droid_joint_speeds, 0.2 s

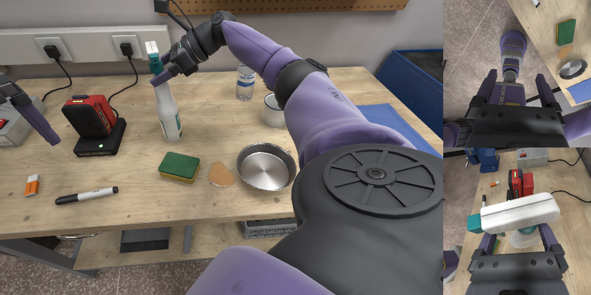R joints 68 59 -49 56 122 -67 -66, 488 -303 210, 58 65 -49, 75 -66 0, 68. L joints 124 12 -92 85 119 -97 74, 328 -17 301, 0 0 -100, 0 -100 0, 68. Torso joints 439. Camera 84 -62 458, 42 -50 -76, -76 -65 0

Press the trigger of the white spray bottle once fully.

[0.08, -0.09, -0.01, -0.20, -0.04, -0.08, -0.09, 0.52, 0.00, 0.00, 0.00, 0.00, 0.00, 0.00, 0.00, 0.00, 0.000]
